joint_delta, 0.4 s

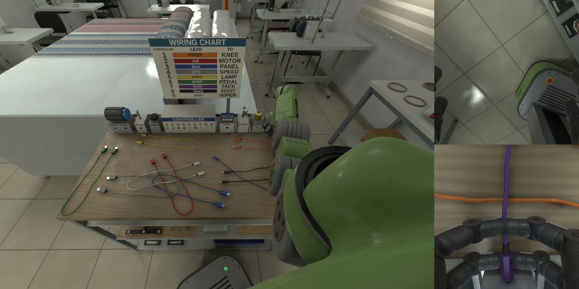R joints 45 53 15 21 144 111 39, 499 -624 25, -2 2 -100, 51 86 1, 0, tips 18 -6 130, 18 4 130, -18 11 129, -18 -12 129. L joints 54 -23 68 68 60 -148 118, 296 501 26, 0 0 -100, 38 -93 0, 126, tips 18 74 147, 18 -74 147, -18 -74 147, -18 74 147. Torso joints 706. Base. Head -30 50. Camera 93 -36 700, 56 -33 -76, -50 -87 0

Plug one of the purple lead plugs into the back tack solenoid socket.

R500462547513484527483501t500515489i500477482m500477485r500524485 L499500500500499500501500 B501500501
